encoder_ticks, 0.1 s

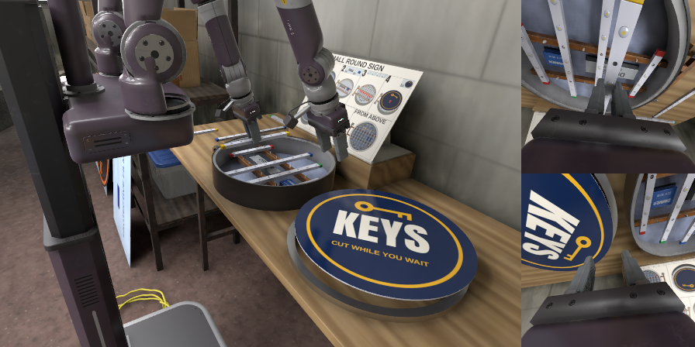R joints 13 3 64 86 47 7 -59, 458 -258 201, 37 1 -93, -1 100 1, 50. L joints -28 8 72 81 102 -9 -74, 400 47 140, 32 1 -95, -1 100 0, 17. Torso joints 875. Base. Camera -86 -826 530, 45 76 -46, 87 -50 2
2193,2084,2776,3031,2580,2131,1381,50,1727,2138,2872,2972,3205,1942,1204,17,875,0,0,2048

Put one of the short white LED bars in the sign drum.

2193,2084,2779,3028,2582,2130,1379,50,1625,2244,2773,2952,3308,1913,1196,0,876,0,0,2048
